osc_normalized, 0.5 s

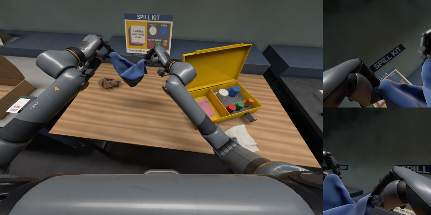R 612 71 363, 41 73 -55, 77 5 64, 0, tips 17 40 125, 24 53 125, 6 50 126, -14 43 56. L 618 238 396, 67 -28 -69, -63 27 -73, 0, tips 17 -36 124, 24 -52 126, 6 -49 125, -14 -42 56. Base. Head 0 55. Camera 122 0 659, 57 0 -82, 0 -100 0

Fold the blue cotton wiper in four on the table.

[0.000, -0.022, 0.166, -0.347, -0.093, -0.199, 1.00, 0.000, 0.000, 0.000, 0.000, 0.000, 0.000, 0.000, 0.000, 0.000, 0.000, 0.000, 0.000, -0.011, -0.039, -0.181, -0.009, -0.039, -0.042, 1.00, 0.000, 0.000, 0.000, 0.000, 0.000, 0.000, 0.000, 0.000, 0.000, 0.000, 0.000, 0.000, 0.000, 0.000, 0.000, 0.000, 0.000]
